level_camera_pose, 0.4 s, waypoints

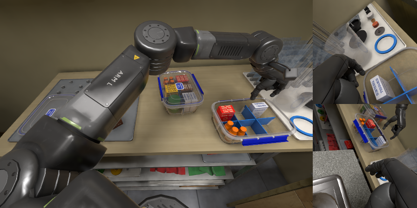R 634 314 10, 0 100 0, -66 0 75, 96, tips 15 -12 123, 21 106 124, 4 106 125, -13 107 122, -28 104 102. L 398 358 363, 3 100 1, -99 4 -12, 42, tips 16 -8 125, 15 -86 126, 6 -43 75, -10 -40 67, -21 -39 60. Base. Head 34 43. Camera 1336, -3 73 68, 100 5 0
R658578252500600500434500575096t500500500i500500500m500500500r500500500l500500500 L599590341503600501401504488042t500500500i500500500m500500500r500500500l500500500 B500500500 E500500

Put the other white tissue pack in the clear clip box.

R659579252499600501433499575096 L600590340503600501401503488043m500500499l499500501 B504441590
